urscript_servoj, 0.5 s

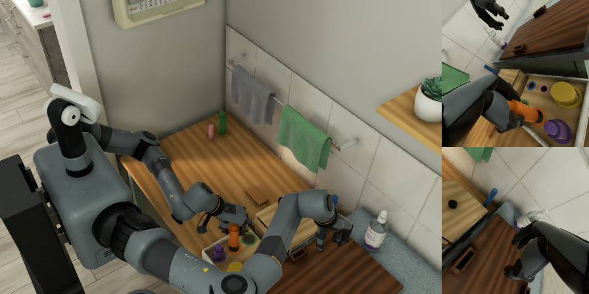R joints 56 92 -62 111 69 -63 39, 581 -408 249, -17 -19 -97, 98 -4 -17, 47, tips 17 15 124, 26 78 125, 6 79 124, -13 40 66. L joints 50 14 -77 110 14 -89 64, 425 -159 142, 8 11 -99, -85 52 -2, 27, tips 17 -23 123, 25 -66 125, 6 -67 124, -13 -42 57. Torso joints 663. Base. Camera -88 -843 1354, 40 59 -70, 83 -56 0
servoj([0.9769, 1.6082, -1.0756, 1.9346, 1.2062, -1.1045, 0.6743]) # right
rq_move(130) # right
set_thumb([0.017, 0.015, 0.124]) # right
set_index([0.026, 0.078, 0.125]) # right
set_middle([0.006, 0.079, 0.124]) # right
set_ring([-0.013, 0.040, 0.066]) # right
servoj([0.8795, 0.2489, -1.3378, 1.9232, 0.2426, -1.5467, 1.1096]) # left
rq_move(184) # left
set_thumb([0.017, -0.023, 0.123]) # left
set_index([0.025, -0.066, 0.125]) # left
set_middle([0.006, -0.067, 0.124]) # left
set_ring([-0.013, -0.042, 0.057]) # left
set_torso([0.663])
set_base([0.000, 0.000, 0.0000])

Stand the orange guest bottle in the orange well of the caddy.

servoj([0.8754, 0.2540, -1.3692, 1.8937, 0.2285, -1.5049, 1.1297]) # left
rq_move(223) # left
set_thumb([0.019, -0.040, 0.119]) # left
set_index([0.024, -0.058, 0.122]) # left
set_middle([0.006, -0.060, 0.122]) # left
set_base([0.000, 0.000, 0.0002])
